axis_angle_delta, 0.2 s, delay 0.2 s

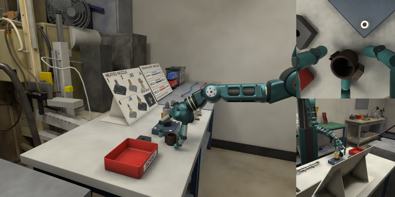R 478 196 24, 28 19 -94, -78 -53 -33, 73, tips 0 -45 153, 39 22 153, -38 22 153. Base. Camera 46 781 369, 68 -70 -24, -72 -70 0

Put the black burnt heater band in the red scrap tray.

position: 0.0 0.0 0.0; gripper: 6.1; thumb: 0.0 0.7 0.0; index: -0.5 -0.3 0.0; middle: 0.5 -0.3 0.0
base: 0.0 0.0 0.0
